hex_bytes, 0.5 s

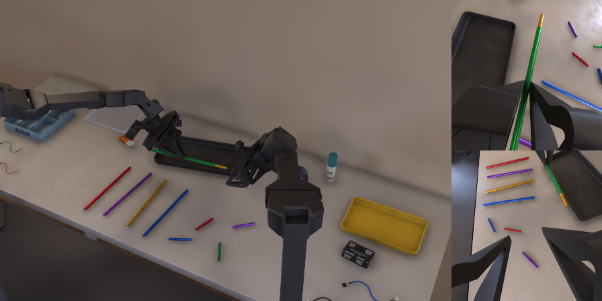R 13 999 1075, -55 81 23, 39 1 92, 45. L -135 1054 1229, 52 83 -20, -34 -2 -94, 8. Camera 1144, 0 65 76, 100 1 0

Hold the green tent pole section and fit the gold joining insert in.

79275D74980980280D5327F138B8F194279D770F5C
